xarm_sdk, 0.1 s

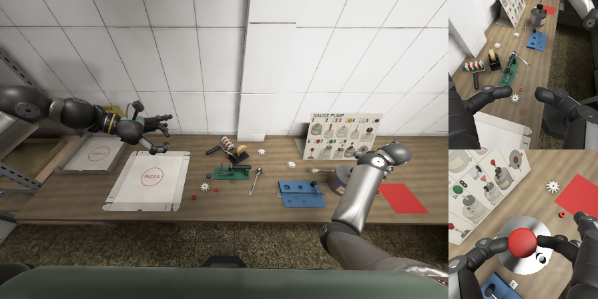R 553 -675 1075, 41 -46 -79, -72 -69 3, 34, tips 0 -27 127, 23 77 145, 0 24 130, -23 77 145. L 483 192 1289, 18 -79 -59, -98 -22 0, 29, tips 0 25 129, 23 -101 130, 0 -22 131, -23 -103 129. Base. Camera 132 2 1652, 65 1 -76, 1 -100 0
right.set_servo_cartesian([553.3, -674.6, 1074.6, 178.1, -38.0, -45.0])
right.set_gripper_position(228)
right.move_thumb(0.0, -27.4, 127.3)
right.move_index(23.0, 77.3, 145.1)
right.move_middle(0.0, 24.0, 129.6)
right.move_ring(-23.0, 77.2, 145.2)
left.set_servo_cartesian([482.5, 191.8, 1288.5, 179.9, -54.2, -77.2])
left.set_gripper_position(196)
left.move_thumb(0.0, 24.6, 128.5)
left.move_index(23.0, -101.4, 130.4)
left.move_middle(0.0, -22.2, 130.6)
left.move_ring(-23.0, -102.6, 129.2)
base.move(0.0, 0.0, 0.0)

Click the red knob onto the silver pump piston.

right.set_servo_cartesian([553.6, -674.9, 1083.7, 178.0, -38.0, -44.9])
right.set_gripper_position(301)
right.move_thumb(0.0, -34.4, 129.3)
right.move_index(23.0, 84.3, 141.6)
right.move_middle(0.0, 31.1, 130.6)
right.move_ring(-23.0, 84.2, 141.7)
left.set_servo_cartesian([482.8, 191.4, 1288.4, 179.9, -54.2, -77.2])
left.set_gripper_position(200)
left.move_thumb(0.0, 25.2, 128.6)
left.move_index(23.0, -102.5, 129.3)
left.move_middle(0.0, -22.4, 130.7)
left.move_ring(-23.0, -101.9, 130.0)
base.move(0.1, 0.1, 0.0)
